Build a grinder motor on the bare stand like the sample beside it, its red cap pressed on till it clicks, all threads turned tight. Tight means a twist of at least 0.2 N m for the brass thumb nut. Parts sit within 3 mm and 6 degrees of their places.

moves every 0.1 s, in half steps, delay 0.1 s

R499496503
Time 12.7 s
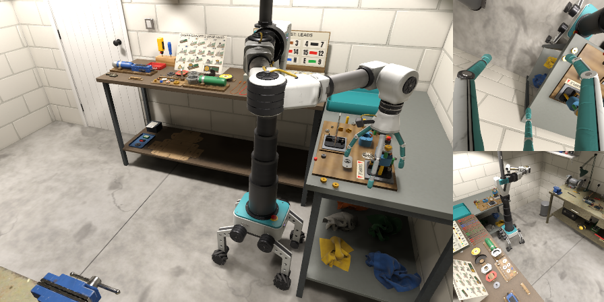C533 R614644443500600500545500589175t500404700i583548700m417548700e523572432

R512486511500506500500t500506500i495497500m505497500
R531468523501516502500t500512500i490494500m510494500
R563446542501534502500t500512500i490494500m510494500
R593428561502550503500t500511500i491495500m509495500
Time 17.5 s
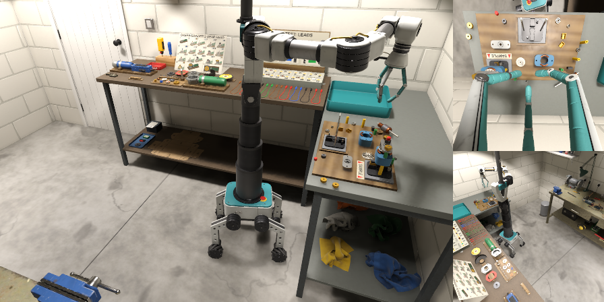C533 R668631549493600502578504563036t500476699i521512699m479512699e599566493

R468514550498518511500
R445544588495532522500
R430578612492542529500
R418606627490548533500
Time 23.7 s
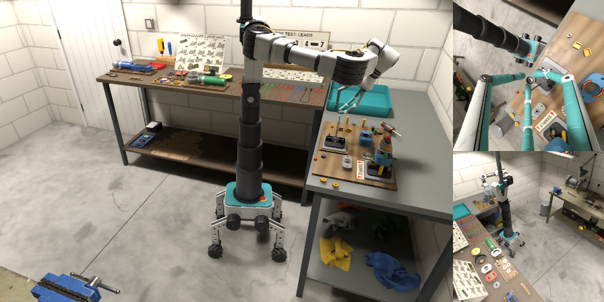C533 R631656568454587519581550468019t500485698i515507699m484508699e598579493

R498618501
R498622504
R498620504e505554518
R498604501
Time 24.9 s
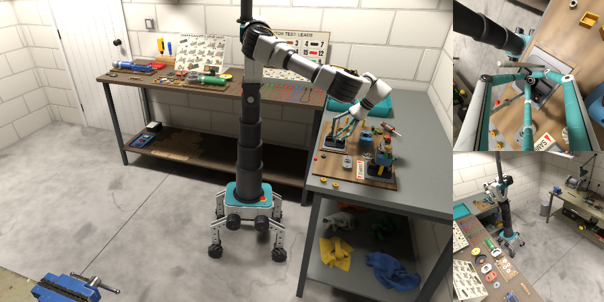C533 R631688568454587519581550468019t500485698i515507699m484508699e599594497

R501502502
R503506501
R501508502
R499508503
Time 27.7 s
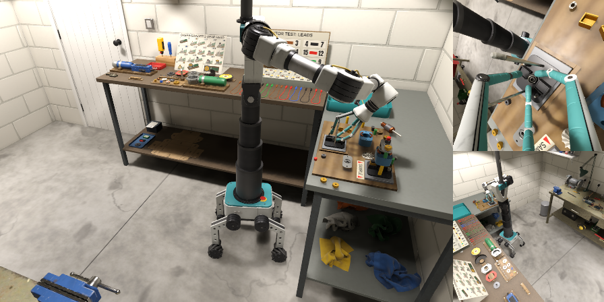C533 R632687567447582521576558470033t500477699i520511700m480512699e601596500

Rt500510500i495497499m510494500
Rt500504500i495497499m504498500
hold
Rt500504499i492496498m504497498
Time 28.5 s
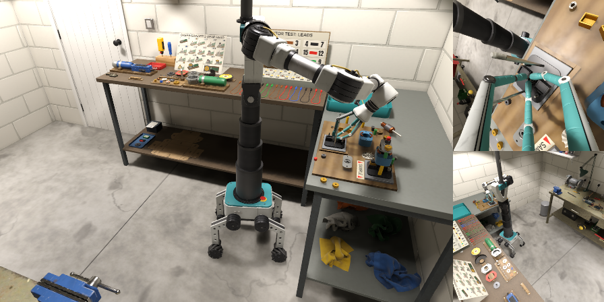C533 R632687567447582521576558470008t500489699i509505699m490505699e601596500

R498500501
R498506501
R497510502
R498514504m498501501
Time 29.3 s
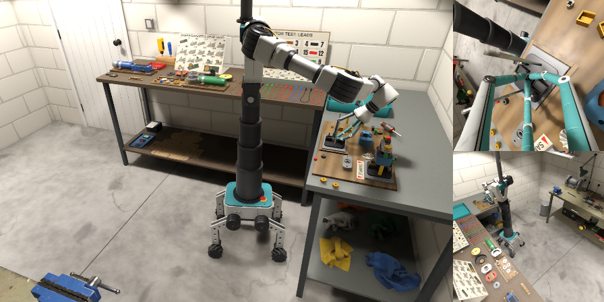C533 R634689567447582522576557470007t500488700i509503698m491502698e602597501

R491526504m497506503
R489528505t500502499i503506503m497508503
R492524503t500504498m499507502
Ri499503501m503504500
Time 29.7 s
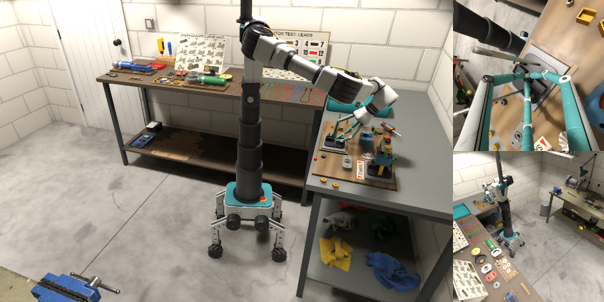C533 R634690567447582522576557470014t500484701i510504699m488504699e602598502

Rt500511497i493498498m510499497
R491518501i492498498m511498497
hold
hold
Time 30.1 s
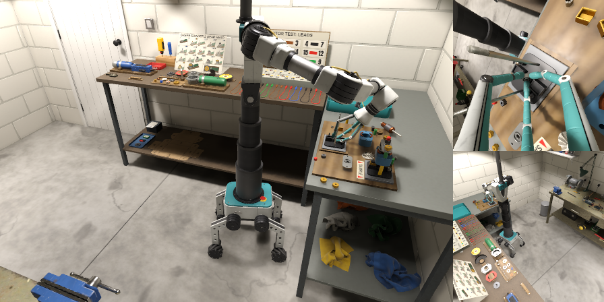C533 R634691567447582522576557470013t500483700i510502698m488502699e602598502

R487486502t500506498i496499499m505499499
R483460504t500501500i500500501m500500501e492476481
R486458504t500498500i500499500m499500500
R489468505t500495501i501499499m498498499
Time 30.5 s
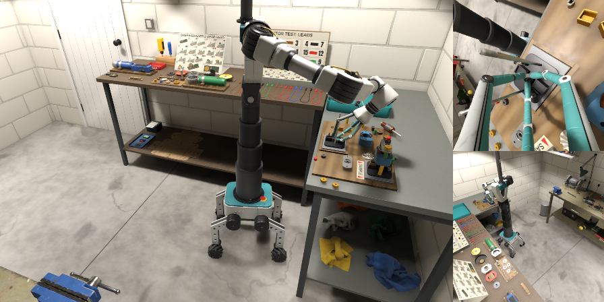C533 R632687567447582522576557470015t500484700i511504699m487504700e601595500

Rt500495500i501501499m498500499
Rt500496500i503502500m497501500
Rt500495500i507505501m494506501
Rt500497500i507506501m495506501
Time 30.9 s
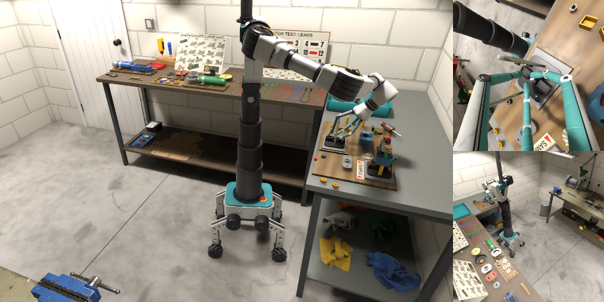C533 R632685567447582521576558470023t500478700i514505698m484505699e601595500

Rt500499500m496506501
Rt500501499i502503500m499503500
hold
Rm500501500
R497502502499512498500t500501500i499500500m502499499
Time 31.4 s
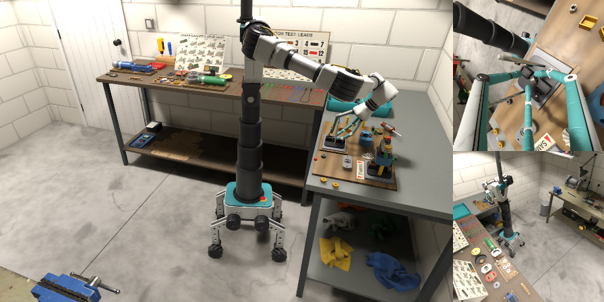C533 R632685567447582521576558470032t500477699i519511699m481511700e601595500

R492506503497530495500t500505499i494497499m508496498
R490512499496536493500t500501500i499500500m502499500
R491516501497526495500t500502500i498499500m502499500
R496514501t500506499i493496498m507496498
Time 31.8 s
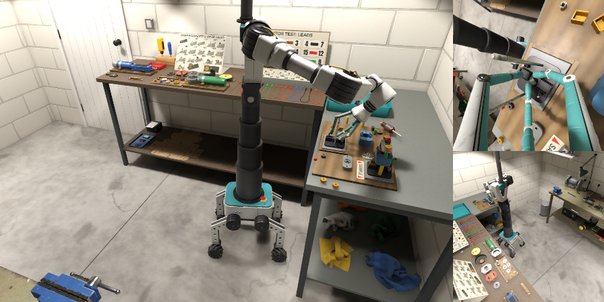C533 R631687568453584528572555457025t500480699i517509699m485509699e597595495

Rt500501500i499500500m501499500
Rt500499501i502501501m497502501
hold
hold
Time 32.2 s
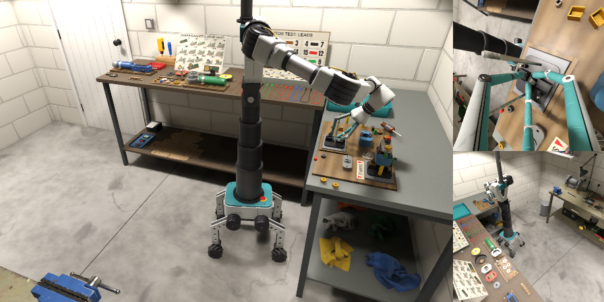C533 R631689568453584529571555456024t500481700i516509699m484509699e596595495

Rt500503500i498499500m502499500
R499498503t500506500i496498500m504498500
hold
Rt500506500i496498500m504498500
Ri496498500m504498500
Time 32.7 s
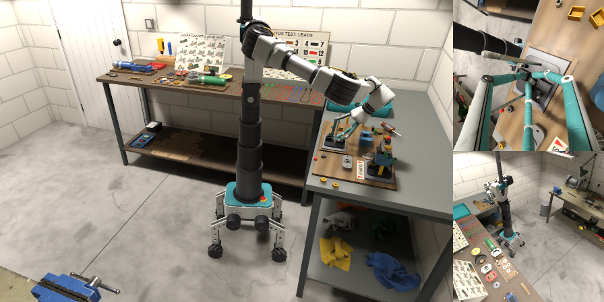C533 R632689568453584529571555456016t500486700i513507699m487507699e596596495

Rt500502500i499499500m501499500
Rt500505498i494497498m506496498
Rt500506498i492496497m508495497
Rt500507498i491495497m509495497
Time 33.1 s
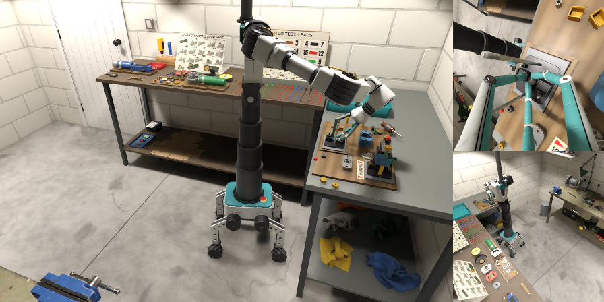C533 R632689568453584529571555456008t500492699i511505699m490505699e596596495

R498490501
R498482501t500494502i499502501m501502501
R499472503t500493502i498502501
R498468504t500493502i498502501m502502501
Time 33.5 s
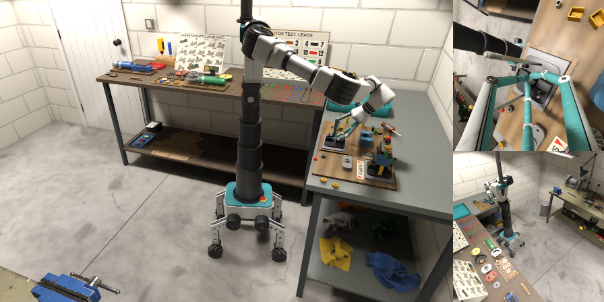C533 R632687568453584529571555456008t500492699i511505700m489505700e596595494

R498474504t500499500i497501500
Rm503500499
Ri496500499m504500499
Rt500501500i496499499m504499499
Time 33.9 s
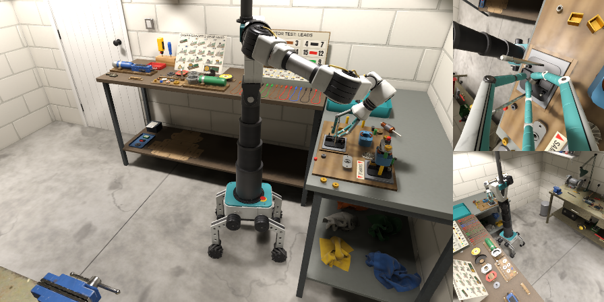C533 R631684568454584529571555456011t500489700i511506701m489506701e596593494

Rm504499499
Ri495499498m504498498
hold
Ri495498498m505498498
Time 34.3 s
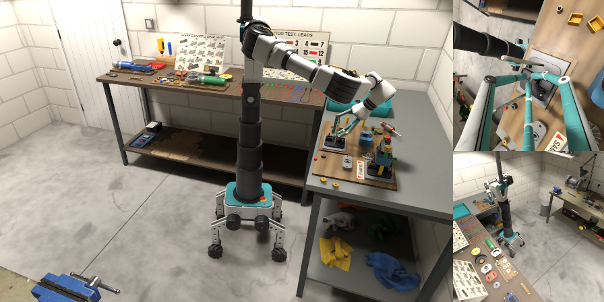C533 R632684568453584529571555456010t500490700i510506700m489506700e596593494

hold
R503490498503504493500
R511478491505508485500i495499498m506499498
R524466477511516473500i494499498
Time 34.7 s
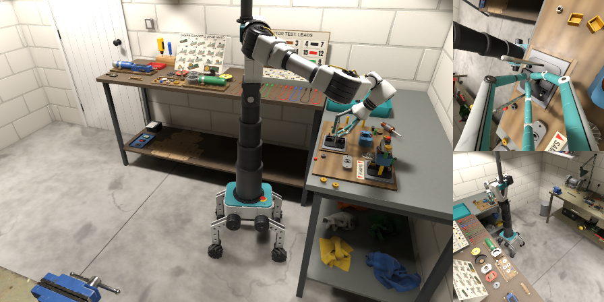C533 R632683568455584530571554455009t500490700i510505700m490506700e594593492

R535462465516524463500e422474429
R545486456523532454500m506499498
R550520453527534449500
R550554453529536450500m507499498
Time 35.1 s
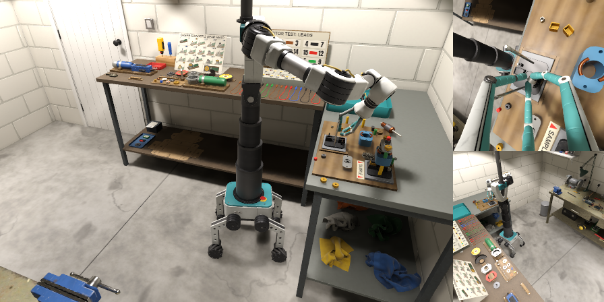C533 R639679564475588541575544451009t500490700i510505700m490505700e585590483

R551572454530534451500i493499498
R546568461528530455500
R536554467522524464500m507498498
R523536480515516476500
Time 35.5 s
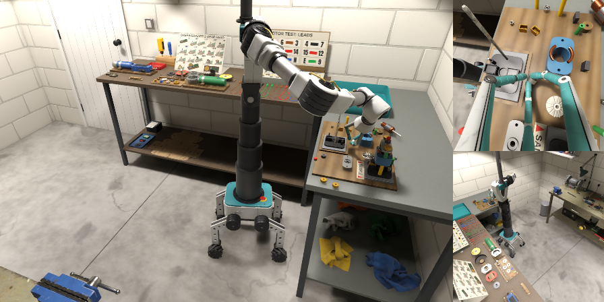C533 R651690556512580559575532442009t500490700i510505700m490505700e566596474

R511524491m508498498
R504514499i492499498
R499508503
hold
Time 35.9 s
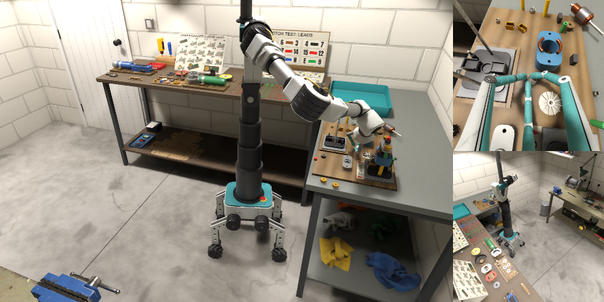C533 R654694554521575562574529440009t500490700i510505700m490505700e565598474

hold
hold
Ri491500497m508500497
R497498502t500494500i496504498m502503498
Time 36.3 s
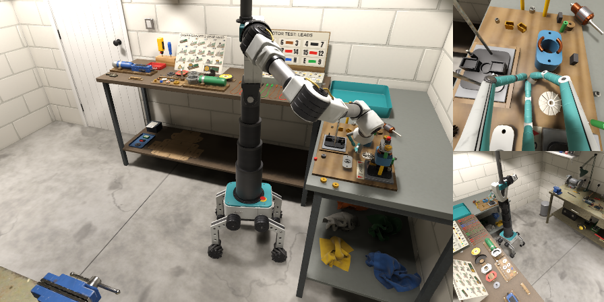C533 R654695554521575562574529440008t500490700i510505700m491504700e565598474

R496496501t500490500i501507498m497506498
R494494499i502507498m496507499
R491492497i504505499m495505499
R488492496i505502501m495502501
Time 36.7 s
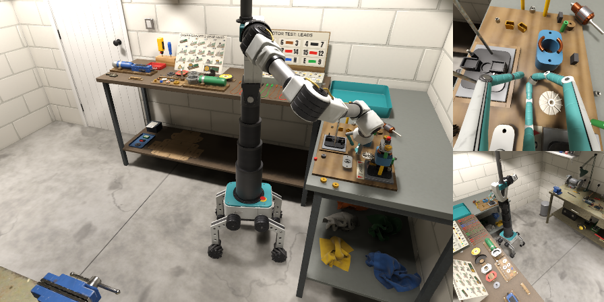C533 R654694554521576562574529440022t500480700i512511698m487511698e564598473

R483492492i505499502m496499502
R482494490
R481490489
R485480491
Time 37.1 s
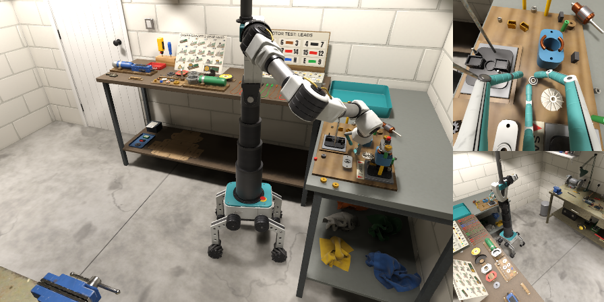C533 R651693552521576562574529440028t500480700i517511699m482511700e561597472

R490468495
R494470502
hold
hold
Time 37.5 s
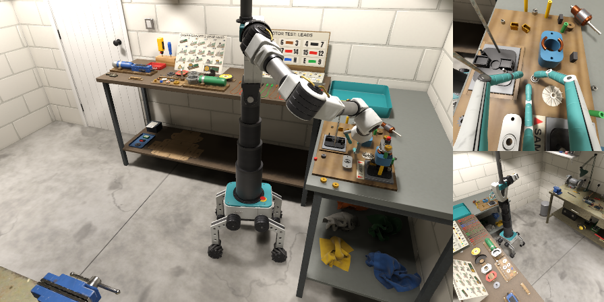C533 R650690551521576562574529440028t500480700i518511699m483511700e559595471

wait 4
R499496503
hold
hold
R505496508494500516500t500495500i505502500m495502500e533494510
R515496512485498536500t500494500m495503500
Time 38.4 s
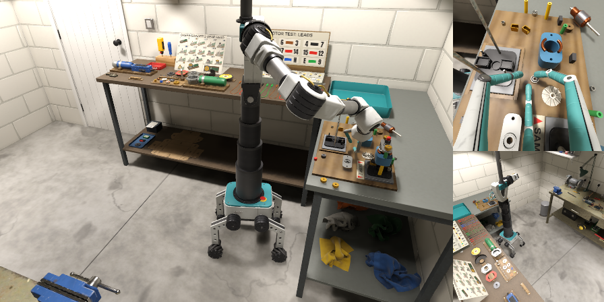C533 R650689551520576562574529440028t500480700i518511699m482511700e560594471

R529500519473494561500
R538506521463492579500
R536508522463492579500
R529508519468494564500
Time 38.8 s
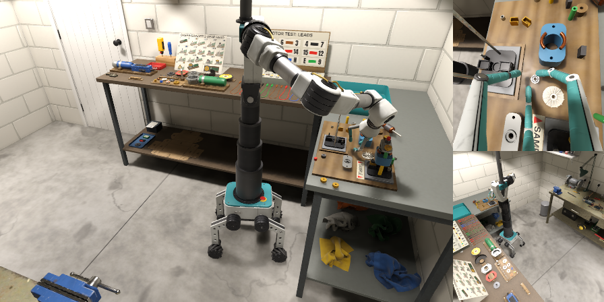C533 R653691552490586550563544436039t500474700i522513699m478513700e585595485

R515504512480498539500
R503502505
R497498499496500505500
hold
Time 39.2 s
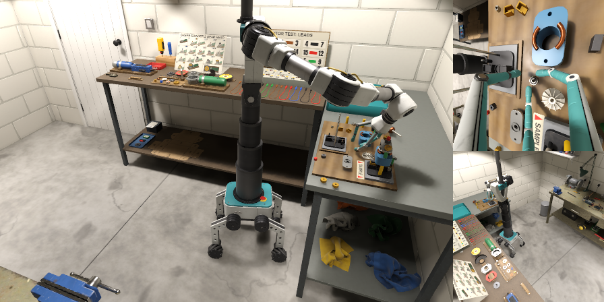C533 R654692554469586540553550432039t500474700i522513699m478513700e596596494

hold
hold
R498500504
R498502504
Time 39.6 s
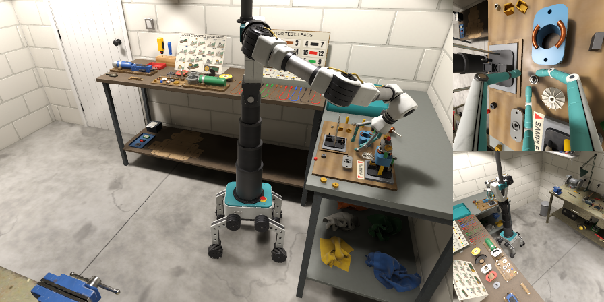C533 R654692553469587539553550432039t500474700i522513699m478513700e596596494

R498506501
R498508501
R498510501
R498510504
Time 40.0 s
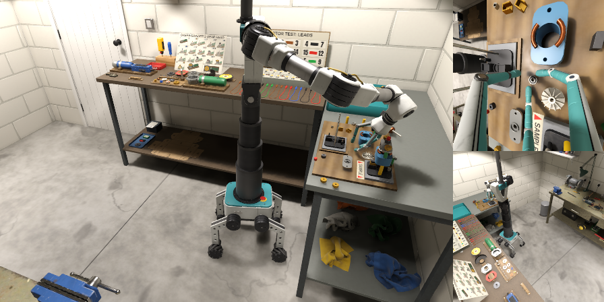C533 R654694553469587539553550432039t500474700i522513699m478513700e596597495

R499510503
R499510503
R498510501
R497496502
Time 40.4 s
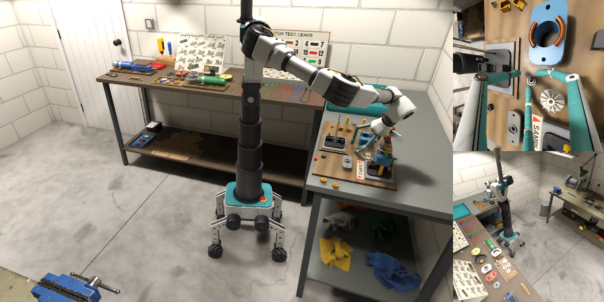C533 R655695553469587539553550432038t500474700i522512699m477512699e596598496

Ri501502500
hold
Rm499501500
hold
Rm499500500
Rt500503500i499499500m502498500
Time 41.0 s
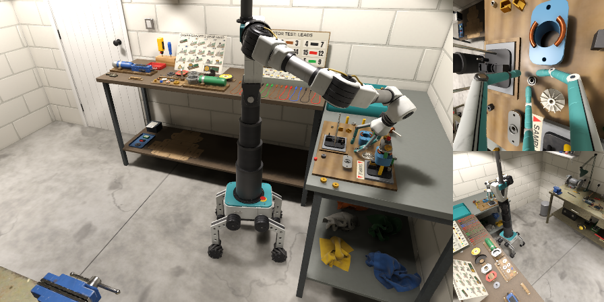C533 R654695553469587539553550432040t500474700i523514699m477514700e596598495

Rt500505500i494496500m507496500
Rt500505500i491495500m504497500
Rt500505500i496498500m505497500
Rt500505500i496498500m504498500
Rt500504499i496498499m506497499
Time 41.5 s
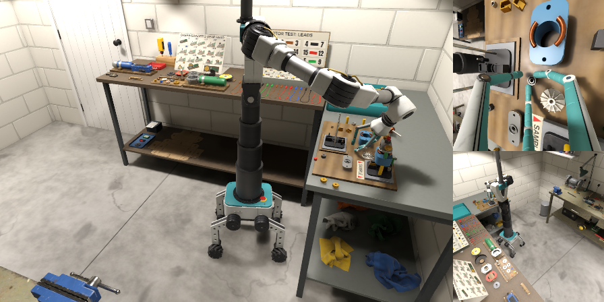C533 R654695553469587539553550432026t500481700i516510699m483510700e596598495

Rt500504498i494497498m506497498
Rt500504499i494497498m506497498
R497496502
R493478507499496498500
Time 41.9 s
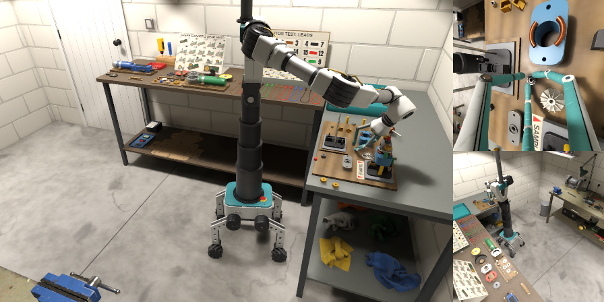C533 R654695553469587539553550432018t500486698i515508699m485507699e596598495

R484454513499490498500t500497501i499501501m501501500
R454418535499470498500m501502501
R420394560499446498500
R395396578500430500500e508456495
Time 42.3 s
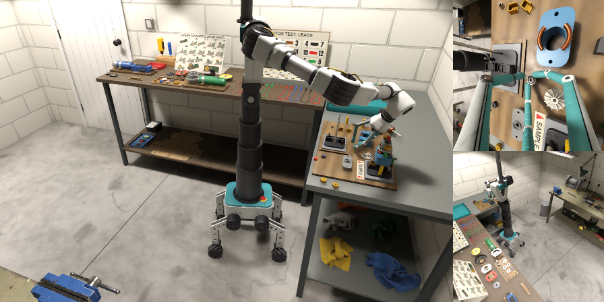C533 R652689555468587537558549435021t500484699i516509700m485508700e595595493

R392422580499426503500i497499499m502500499e522466512
R416480562501444504500m503500499
R449536538501464504500
R477568515
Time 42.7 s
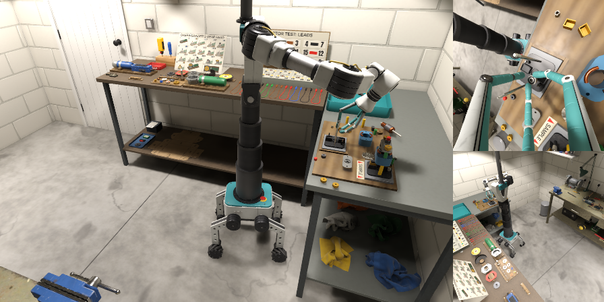C533 R633676567455587520579549464022t500484699i515509700m484509700e598590495

R492572505i497499499m503499499
R497548502i496499499
R497524502m504499499
hold
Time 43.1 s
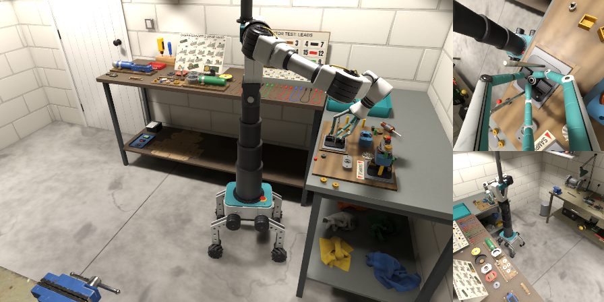C533 R631687568453586519580550468021t500484699i515509700m485509700e599595497

hold
Ri496499499
hold
R499500503i495499499m505499498
R501502502
